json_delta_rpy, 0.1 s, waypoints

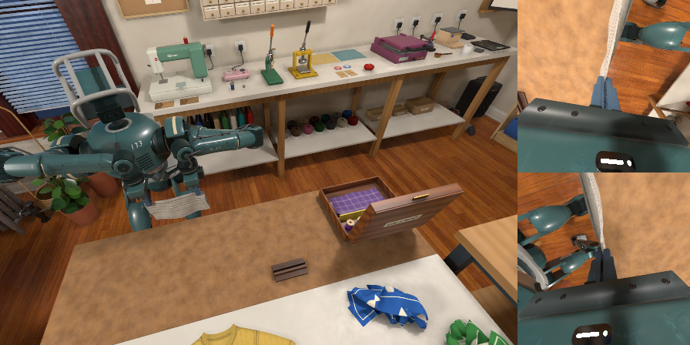R 292 63 165, 0 0 -100, 100 -1 0, 2. L 297 254 169, -1 2 -100, -100 0 1, 2. Base. Camera 976 375 864, -71 13 -69, 24 97 -6

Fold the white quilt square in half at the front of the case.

{"right": {"position": {"x": -0.1, "y": -0.5, "z": 0.1}, "grip": 0.01}, "left": {"position": {"x": -0.2, "y": 0.1, "z": 0.1}, "rotation": {"roll": 0.0, "pitch": 0.0, "yaw": -0.4}, "grip": 0.00}, "base": {"forward": -0.3, "left": 27.0, "turn_left": -0.1}}
